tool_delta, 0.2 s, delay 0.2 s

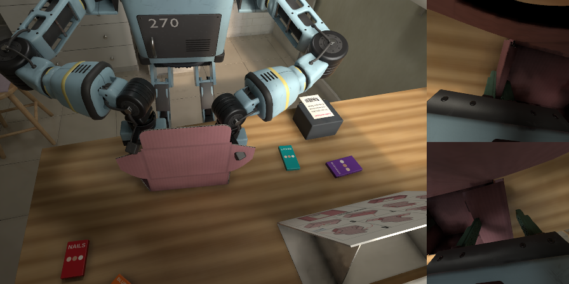R -160 597 447, -1 100 0, -99 -1 -14, 76. L 56 656 474, 1 100 -1, -99 1 -13, 9. Base. Camera 683, 3 77 64, 100 -3 0

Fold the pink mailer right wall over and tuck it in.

R500499511500500500500 L500500502500500500491 B500500500
